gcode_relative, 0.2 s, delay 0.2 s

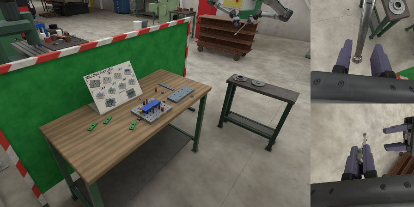R 300 102 1230, -34 60 -72, 0 77 64, 7. L 300 223 1192, 0 -76 -65, -100 0 0, 36. Base. Camera -1740 -1695 1739, 33 75 -57, 91 -41 -1

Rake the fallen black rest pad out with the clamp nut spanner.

T1 G91 G1 X0.0 Y0.0 Z0.0 A0.0 B0.0 C0.0 S0.0
M100 (base) 51.8 21.3 2.4
